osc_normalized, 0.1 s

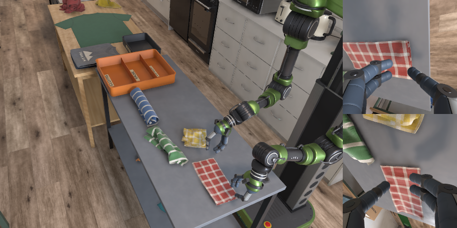R 541 -94 75, 47 17 -86, -88 17 -44, 33, tips 0 -26 146, 12 25 147, -12 24 147. L 570 152 75, 19 -37 -91, 30 90 -31, 26, tips 0 22 146, 12 -21 147, -12 -21 147. Base. Camera 1160 633 1083, -35 -67 -65, -91 42 5

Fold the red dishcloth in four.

[0.009, -0.005, 0.022, -0.004, 0.053, 0.010, 0.47, 0.000, 0.000, 0.000, 0.000, 0.000, 0.000, 0.000, 0.000, 0.000, 0.010, -0.004, 0.018, 0.056, -0.017, -0.094, 0.60, 0.000, 0.000, 0.000, 0.000, 0.000, 0.000, 0.000, 0.000, 0.000, 0.000, 0.000, 0.000]
